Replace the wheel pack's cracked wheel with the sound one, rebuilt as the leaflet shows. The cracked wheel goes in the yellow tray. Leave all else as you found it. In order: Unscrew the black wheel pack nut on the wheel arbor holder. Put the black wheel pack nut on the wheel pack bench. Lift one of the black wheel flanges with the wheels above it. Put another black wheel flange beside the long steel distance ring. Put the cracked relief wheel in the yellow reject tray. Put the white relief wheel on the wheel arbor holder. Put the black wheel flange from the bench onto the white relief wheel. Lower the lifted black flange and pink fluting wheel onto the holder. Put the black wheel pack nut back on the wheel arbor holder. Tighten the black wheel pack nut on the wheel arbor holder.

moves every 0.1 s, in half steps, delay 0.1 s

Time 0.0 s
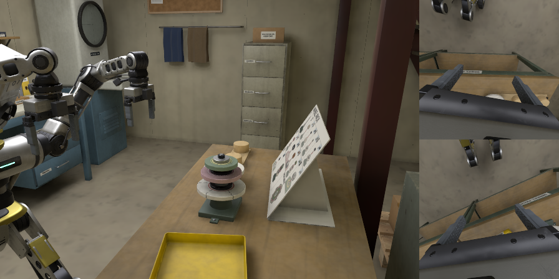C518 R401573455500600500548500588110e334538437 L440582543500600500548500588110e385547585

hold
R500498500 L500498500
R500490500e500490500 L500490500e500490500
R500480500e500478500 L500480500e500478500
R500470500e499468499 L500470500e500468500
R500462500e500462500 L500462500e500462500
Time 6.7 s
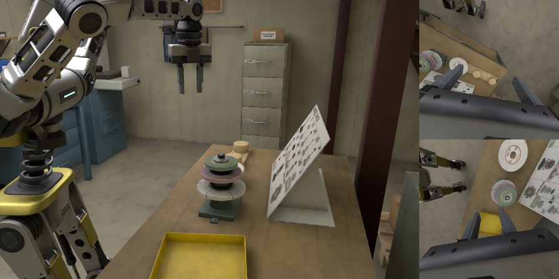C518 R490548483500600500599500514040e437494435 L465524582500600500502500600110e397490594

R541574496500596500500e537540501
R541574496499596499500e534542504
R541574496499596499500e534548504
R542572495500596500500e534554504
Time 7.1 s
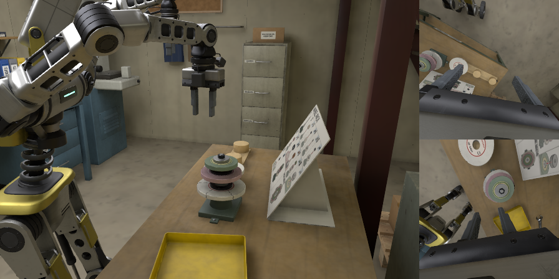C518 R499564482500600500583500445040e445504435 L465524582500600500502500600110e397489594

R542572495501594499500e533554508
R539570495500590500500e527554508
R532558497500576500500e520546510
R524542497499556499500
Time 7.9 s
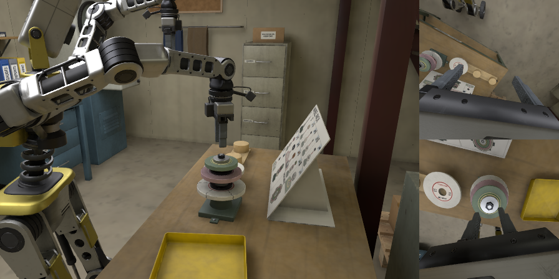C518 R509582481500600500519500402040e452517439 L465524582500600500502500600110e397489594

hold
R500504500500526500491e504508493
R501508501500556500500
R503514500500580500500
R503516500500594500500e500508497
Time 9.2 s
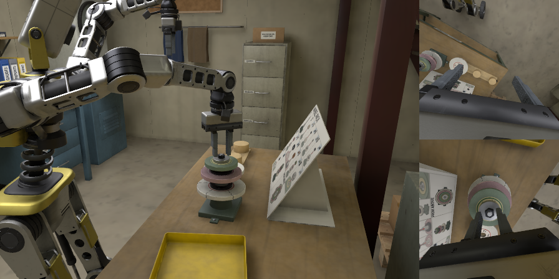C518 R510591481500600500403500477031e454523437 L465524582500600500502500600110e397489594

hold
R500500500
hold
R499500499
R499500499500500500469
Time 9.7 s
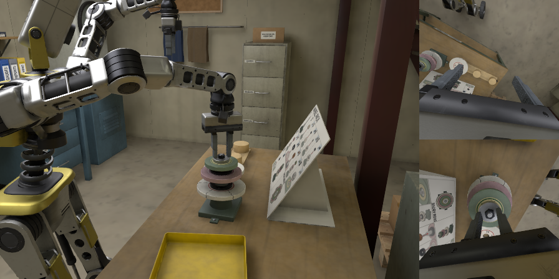C518 R510592481500600500402500478031e454523437 L465524582500600500502500600110e397489594

R499498499500498500500
hold
R500498500500496500500
R500498500500488500500
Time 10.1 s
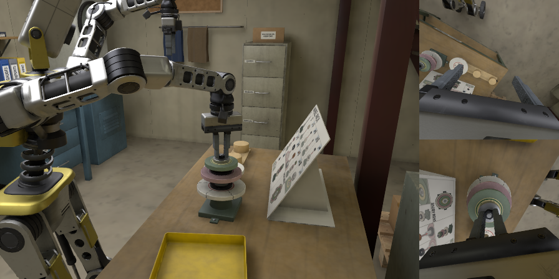C518 R510592480500600500403500477018e454523437 L465524582500600500502500600110e397490594

R500498500500452500500
R500498500500412500500
R500498500500392500500
R500498500500390500500
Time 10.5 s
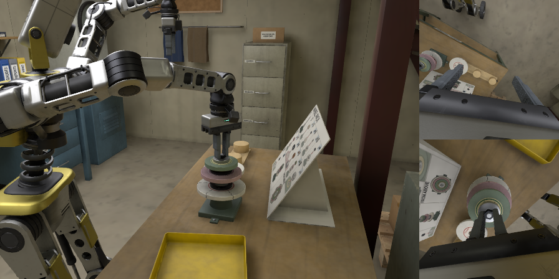C518 R510592480500600500429500430018e454525436 L465524582500600500502500600110e397490594

R500498500500390500500
R500498500500390500500
R500498500501390499500
R500498500500390500500
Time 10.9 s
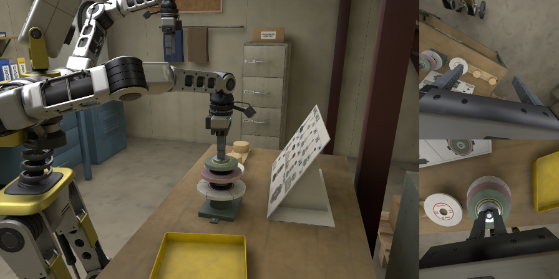C518 R510592480500600500504500400018e455527434 L465524582500600500502500600110e397490594

R500498500500390500500
R500498500500390500500
R500498500500390500500
R500498500501390501500e500504497
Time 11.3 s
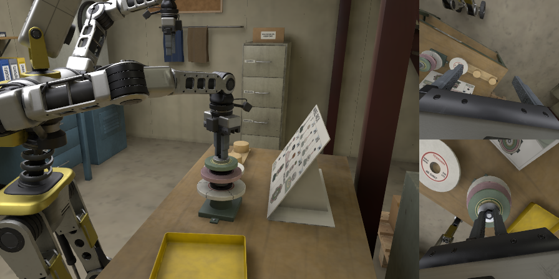C518 R510592480500600500576500435018e455530433 L465524582500600500502500600110e397490594

R500498500500390500500
R500498500500390500500
R500498500500390500500
R500498500500390500500
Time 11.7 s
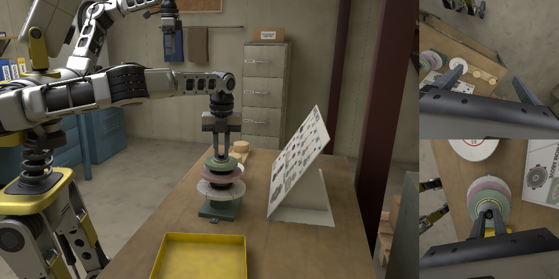C518 R510591480500600500599500512018e456531433 L465524582500600500502500600110e397489594

R500498500500390500500
R500498500500390500500
R500498500500390500500
R500498500500390500500
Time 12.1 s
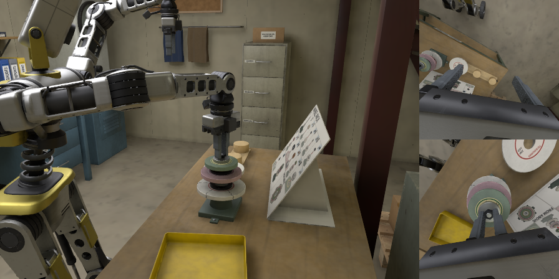C518 R510591480500600500558500581018e456533432 L465524582500600500502500600110e397489594

R500498500500392500500
R500498500500390500500e500500500
R500498500500390500500
R500498500500398500500
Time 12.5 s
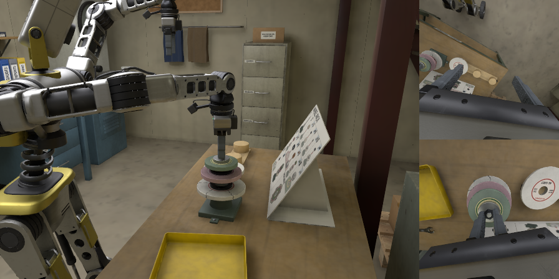C518 R510591480500600500480500598018e456534432 L465524582500600500502500600110e397489594

R500498500500436500500
hold
hold
R500498500500500500500
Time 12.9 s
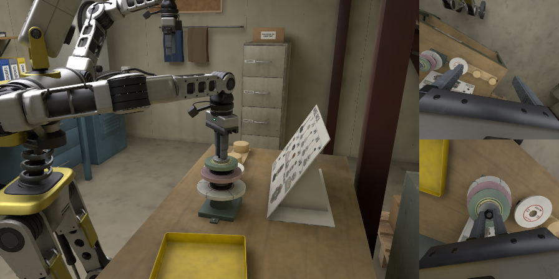C518 R510591480500600500453500588018e456534432 L465524582500600500502500600110e397489594

hold
R500498500500500500513
hold
R500500500500502500500
hold
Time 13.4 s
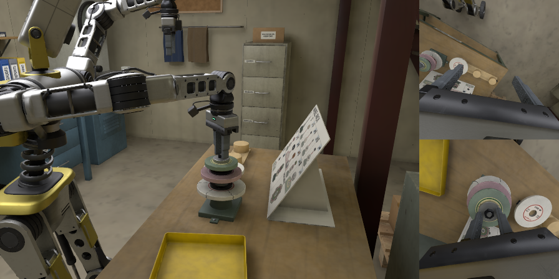C518 R510591480500600500454500589031e456534432 L465524582500600500502500600110e397489594

R500502500500510500500
R500502500500550500500
R500500500500592500500
R500500500500612500500
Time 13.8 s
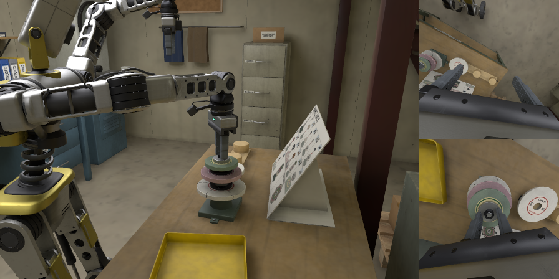C518 R510591480500600500488500599031e456534432 L465524582500600500502500600110e397489594

R500500500501616501500
R499500501501616501500e497486503
R500500500500616500500
R500498500500616500500
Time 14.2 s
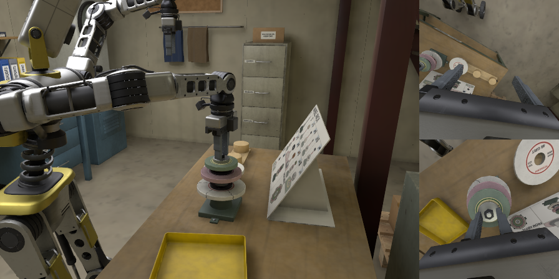C518 R510591480500600500569500573031e456532433 L465524582500600500502500600110e397489594

R500500500500614500500
R500500500500614500500
R499500501500616500500
R499500501500616500500
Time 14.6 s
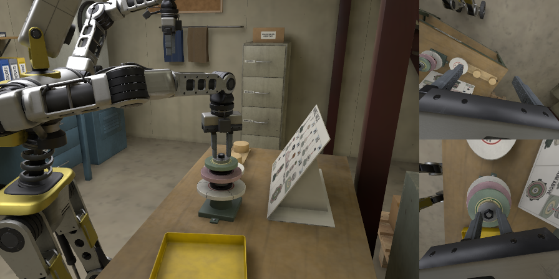C518 R510591480500600500600500495031e456530433 L465524582500600500502500600110e397489594

R500500500500616500500
R500500500500616500500
R500500500500616500500
R500500500500614500500e498486506
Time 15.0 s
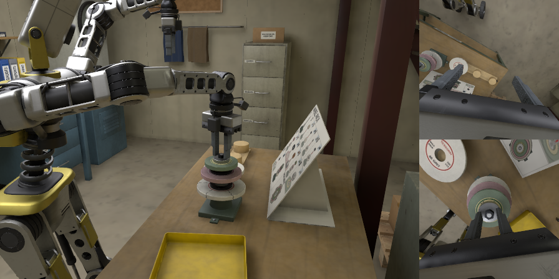C518 R510591481500600500560500420031e455529434 L465524582500600500502500600110e397489594

R500498500500614500500
R500498500500616500500
R500500500500616500500
R501500499500616500500
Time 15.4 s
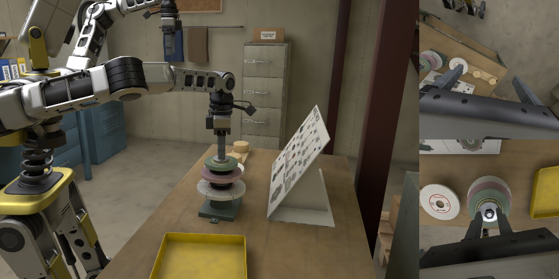C518 R510591480500600500478500402031e455526435 L465524582500600500502500600110e397489594

R500500500500616500500
R500500500500616500500
R500500500500614500500e495486509
R500500500500614500500
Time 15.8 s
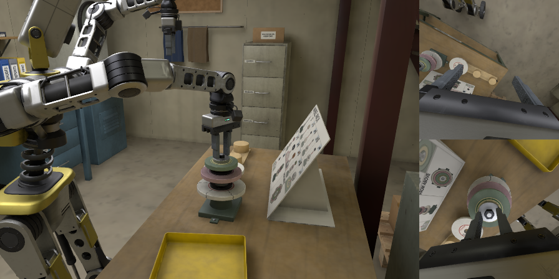C518 R510591480500600500412500453031e454524436 L465524582500600500502500600110e397489594

R500500500501608501469
R500500500501566501500
R500500500500522500500
hold
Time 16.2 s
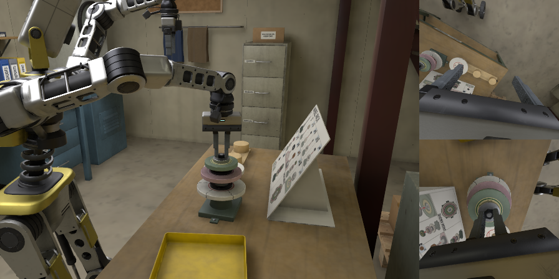C518 R510591480500600500400500503018e454523437 L465524582500600500502500600110e397489594

R500500500500490500500
R500500500500448500500
R500500500500406500500
R500500500500388500500
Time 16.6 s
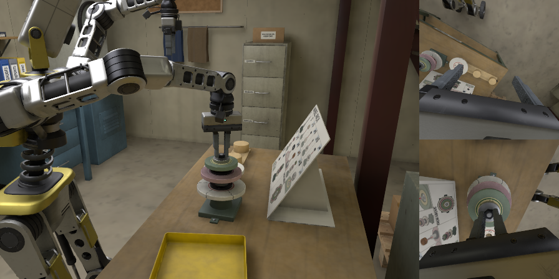C518 R510591480500600500406500466018e454524436 L465524582500600500502500600110e397489594

R500500500500386500500
R500500500500386500500
R500500500500384500500
R500500500501384499500e501502496
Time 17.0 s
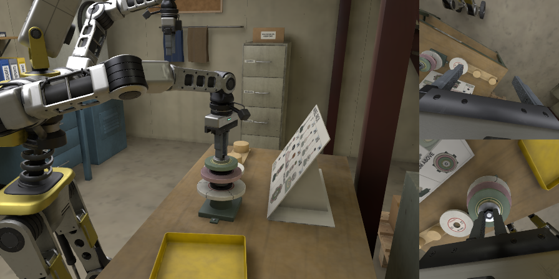C518 R510591480500600500464500407018e455527435 L465524582500600500502500600110e397489594

R500500500501384499500
R500500500500384500500
R500500500500384500500
R500500500501384499500
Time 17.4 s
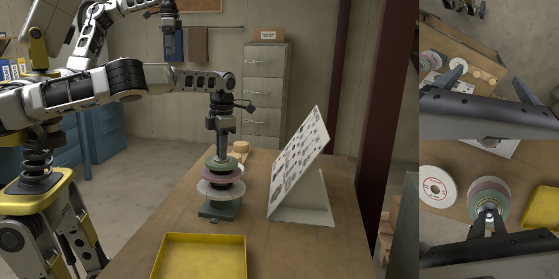C518 R510591480500600500549500413018e455528434 L465524582500600500502500600110e397489594

R500500500500386500500
R500500500500386500500
R500500500500384500500
R500500500500384500500
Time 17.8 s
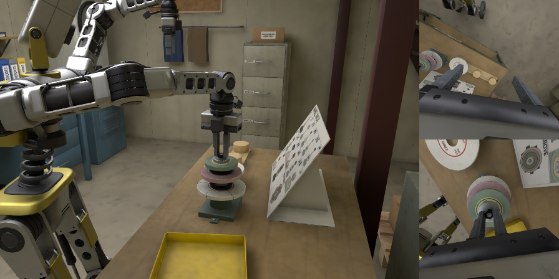C518 R510591480500600500598500480018e456530433 L465524582500600500502500600110e397489594

R500500500500384500500
R500500500500384500500
R500500500500384500500
R500500500500384500500e500500500
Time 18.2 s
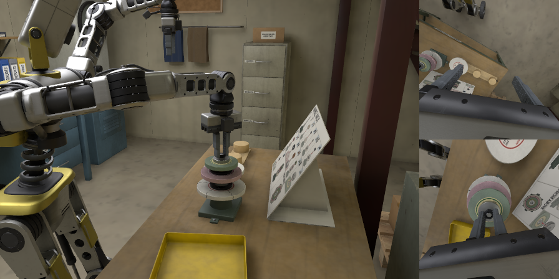C518 R510591480500600500578500562018e456532432 L465524582500600500502500600110e397489594

R500500500500386500500
R500500500500386500500
R500500500500384500500
R500500500500384500500
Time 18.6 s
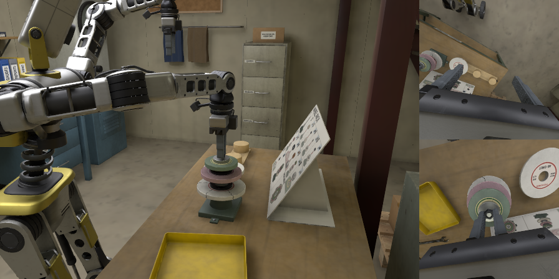C518 R510591480500600500503500600018e456533432 L465524582500600500502500600110e397490594

R500500500500392500500
R500500500500432500500
R500500500500476500500
hold
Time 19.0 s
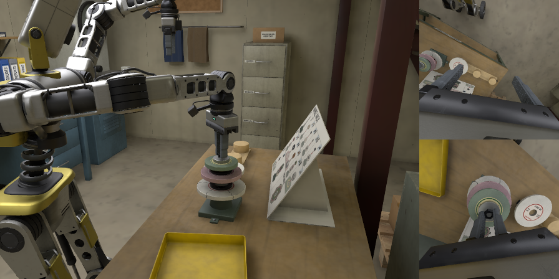C518 R510591480500600500453500588018e456534432 L465524582500600500502500600110e397490594

hold
R500500500500502500513
hold
R500500500500502500500
R500500500500510500500
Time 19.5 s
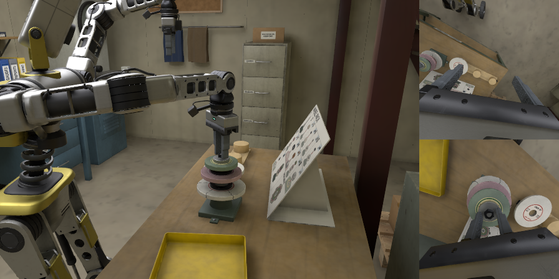C518 R510591480500600500454500589031e456534432 L465524582500600500502500600110e397490594

R500500500500550500500
R500500500500592500500
R500500500500612500500
R500500500500616500500e497490500
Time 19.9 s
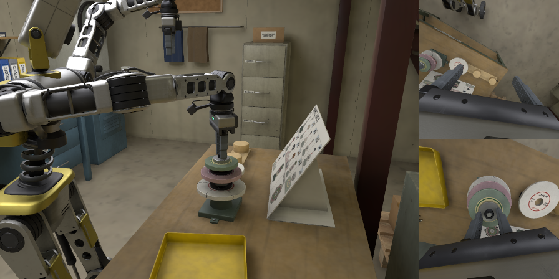C518 R510591480500600500499500600031e456534432 L465524582500600500502500600110e397490594

R500500500500616500500
R500500500500616500500
R500500500501616501500
R500500500500614500500
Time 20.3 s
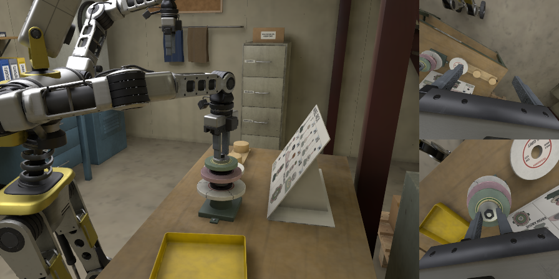C518 R510591480500600500576500565031e456532432 L465524582500600500502500600110e397489594

R500500500500614500500e497488503
R499500501500616500500
R500498500500616500500
R500500500500616500500
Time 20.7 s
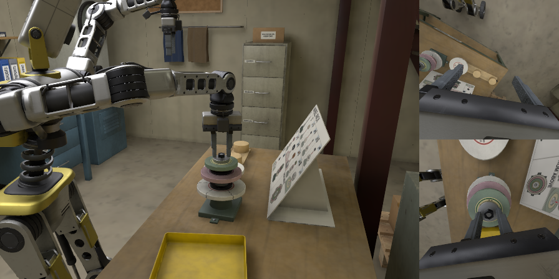C518 R510591480500600500599500484031e456530433 L465524582500600500502500600110e397490594

R500500500500616500500
R500500500500614500500
R500500500500614500500
R500500500500616500500e498486506
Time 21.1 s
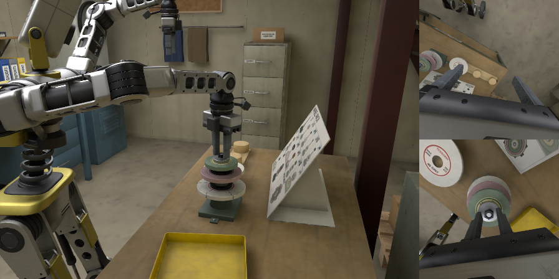C518 R510591480500600500552500415031e455528434 L465524582500600500502500600110e397490594

R500500500500616500500
R500500500500616500500
R500500500500616500500
R500500500500616500500
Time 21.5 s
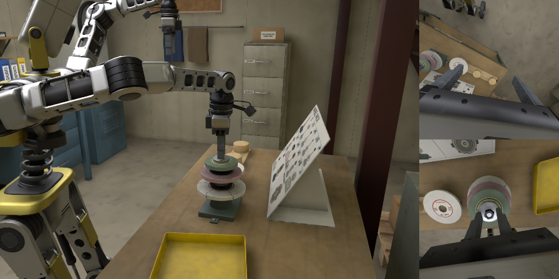C518 R510591480500600500468500405031e455526435 L465524582500600500502500600110e397489594

R500500500500616500500
R500500500500614500500
R500500500499614501500e494486513
R500500500501608501469
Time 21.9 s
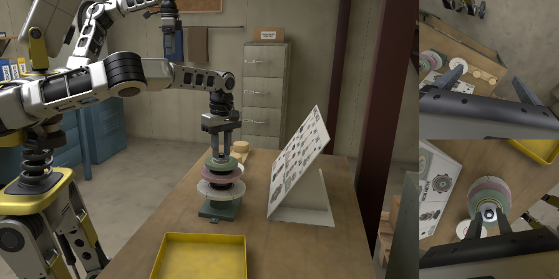C518 R510591480500600500407500463031e454523437 L465524582500600500502500600110e397489594

R500498500500566500500
hold
hold
R500500500500490500500
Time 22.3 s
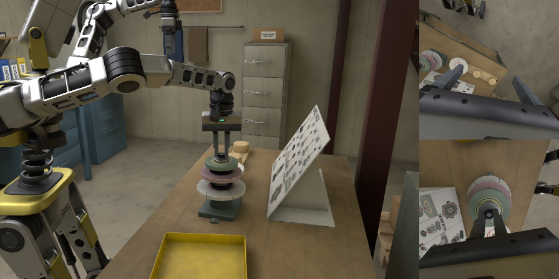C518 R510591481500600500400500502018e453522437 L465524582500600500502500600110e397490594

R500500500500450500500
R500500500500408500500
R500500500500388500500
R500500500500384500500
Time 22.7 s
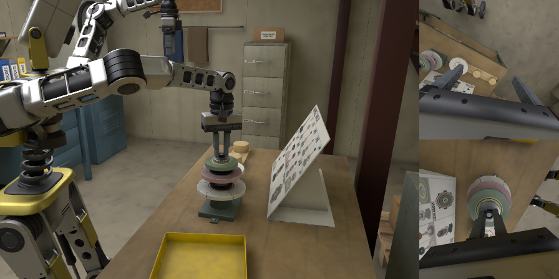C518 R510591481500600500410500457018e454524436 L465524582500600500502500600110e397490594

R500500500500384500500
R500500500500386500500
R500500500500386500500
R500500500500384500500
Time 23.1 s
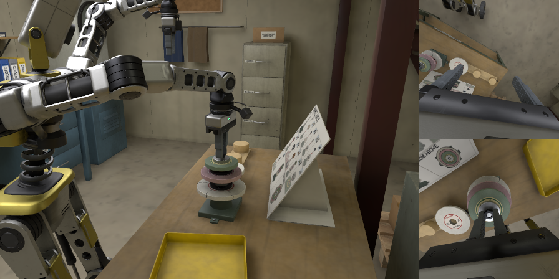C518 R510591480500600500474500403018e455527434 L465524582500600500502500600110e397490594

R500500500500384500500e501504499
R500500500500384500500
R500500500500384500500
R500500500500384500500
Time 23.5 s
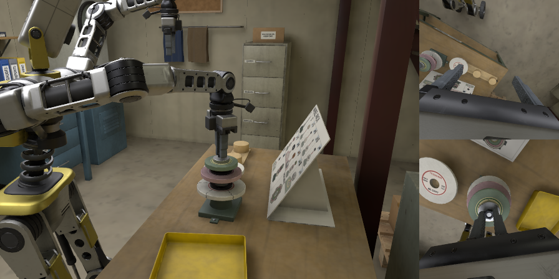C518 R510591480500600500558500418018e455529434 L465524582500600500502500600110e397490594

R500500500500384500500
R500500500500384500500
R500500500501386501500
R500500500500386500500
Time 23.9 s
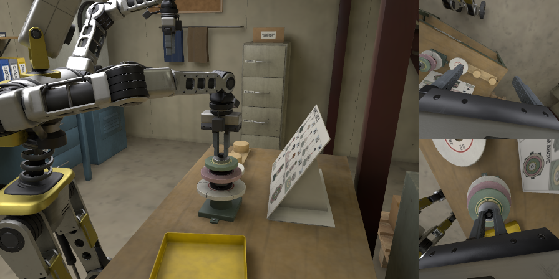C518 R510591480500600500600500491018e456531433 L465524582500600500502500600110e397490594

R500500500500384500500
R500500500500384500500
R500500500500384500500e500500500
R500500500500384500500
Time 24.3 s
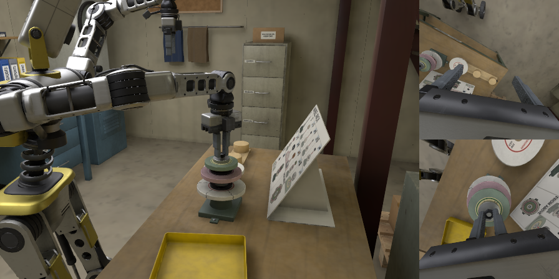C518 R510591480500600500571500570018e456532432 L465524582500600500502500600110e397489594

R500500500500384500500
R500500500500384500500
R500500500500384500500
R500500500500392500500
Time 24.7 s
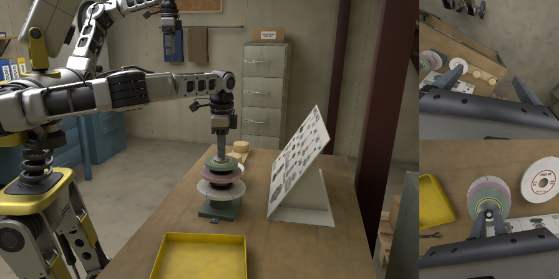C518 R510591480500600500492500600018e456534432 L465524582500600500502500600110e397489594

R500500500500434500500
R500500500500476500500
hold
hold
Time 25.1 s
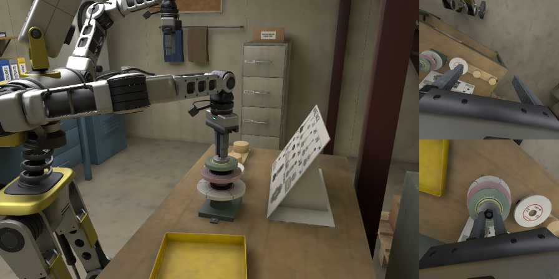C518 R510591480500600500453500588018e456534432 L465524582500600500502500600110e397489594

hold
L499502504
L498506511503504500500
L493512523504508498500
L491520535507512498500
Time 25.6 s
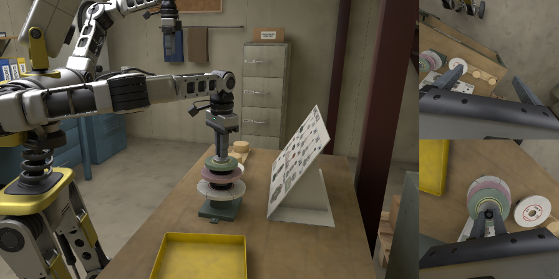C518 R510591480500600500453500588018e456534432 L465525583500600501504499600110e396491595

L489526546508516499500
L486534555511522499500e477522525
L484542560511528499500e472528529
L483550565514534499500e471538536
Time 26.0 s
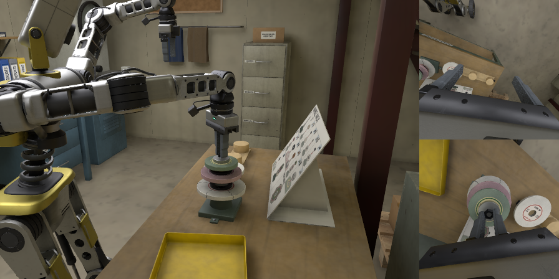C518 R510591480500600500453500588018e456534432 L462532594502600508518492598110e391496601

L483560565517540502500e473546540
L487568560519548503500e474554541
L490574553520554504500
L497578543521562503500
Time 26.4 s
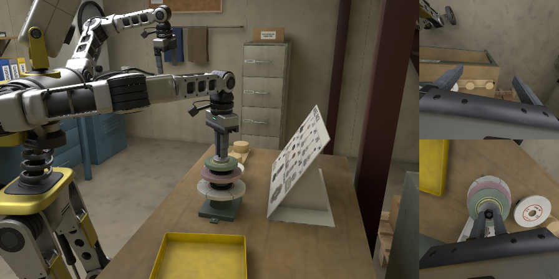C518 R510591480500600500453500588018e456534432 L458545608505598519549481585110e385508610

L509580526524572503500e488580538
L522580509527580503500e496586534
L536574489531586501500e507588528
L552562469535590496500e518586522
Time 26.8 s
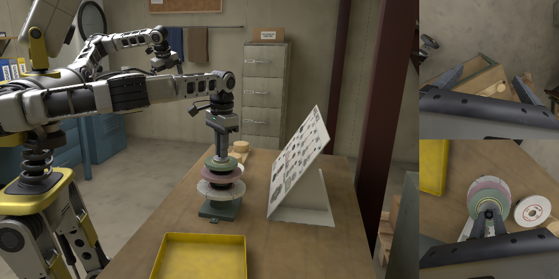C518 R510591480500600500453500588018e456534432 L461563612518593531586470541110e384526618

L565548454538588491500e526584515
L576532442539582484500e535578509
L584514433541574475500e538572502
L587498422541568469500e542566497
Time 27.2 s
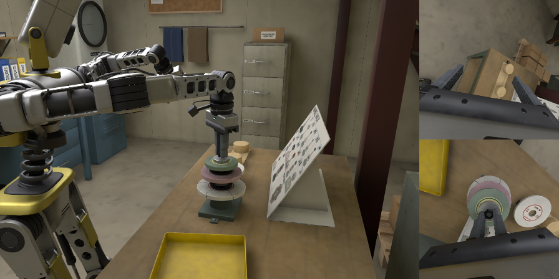C518 R510591480500600500453500588018e456534432 L476572601548580535587460472110e391544620

L584484417542562465500e544554493
L578472415539554459500e542540489
L573466418534546458500e535540491
L566466425529538459500e535532488
